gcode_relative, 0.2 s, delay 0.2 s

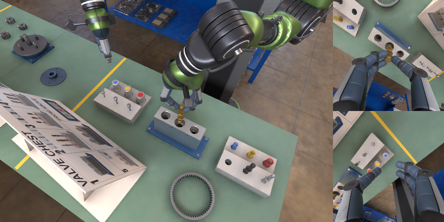R 484 -290 1034, -2 -3 -100, -64 -77 3, 32, tips 0 -25 145, 12 24 147, -12 24 147. L 539 10 1040, -4 7 -100, 51 -86 -8, 8, tips 0 14 145, 12 -10 147, -12 -10 147. Base. Camera 832 112 1490, -48 -24 -84, -50 87 4

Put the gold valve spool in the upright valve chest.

T1 G91 G1 X0.0 Y0.0 Z0.0 A0.0 B0.0 C0.0 S32.1
T2 G91 G1 X-2.0 Y1.0 Z-17.0 A-1.6 B-0.5 C0.0 S3.9
